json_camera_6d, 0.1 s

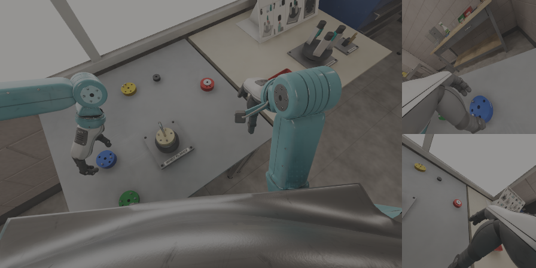R 125 -64 474, 0 45 89, -9 -89 45, 96, tips 15 -12 123, 21 106 124, 4 106 125. L -312 68 532, 0 45 89, 35 -84 42, 66, tips 15 -6 125, 21 -87 126, 4 -88 125. Base. Camera 1358, 0 -44 -90
{"right": {"position": [0.125, -0.064, 0.474], "rotation": [-0.996, 0.084, -0.043, -0.094, -0.889, 0.448], "gripper": 0.096, "thumb": [0.015, -0.012, 0.123], "index": [0.021, 0.106, 0.124], "middle": [0.004, 0.106, 0.125]}, "left": {"position": [-0.312, 0.068, 0.532], "rotation": [-0.936, -0.318, 0.155, 0.353, -0.837, 0.419], "gripper": 0.066, "thumb": [0.015, -0.006, 0.125], "index": [0.021, -0.087, 0.126], "middle": [0.004, -0.088, 0.125]}, "base": [0.000, 0.000, 0.000]}

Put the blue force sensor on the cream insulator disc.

{"right": {"position": [0.125, -0.064, 0.474], "rotation": [-0.996, 0.084, -0.043, -0.094, -0.889, 0.448], "gripper": 0.096, "thumb": [0.015, -0.012, 0.123], "index": [0.021, 0.106, 0.124], "middle": [0.004, 0.106, 0.125]}, "left": {"position": [-0.312, 0.072, 0.543], "rotation": [-0.936, -0.317, 0.155, 0.353, -0.837, 0.419], "gripper": 0.066, "thumb": [0.015, -0.007, 0.125], "index": [0.021, -0.087, 0.126], "middle": [0.004, -0.088, 0.125]}, "base": [0.000, 0.000, 0.000]}
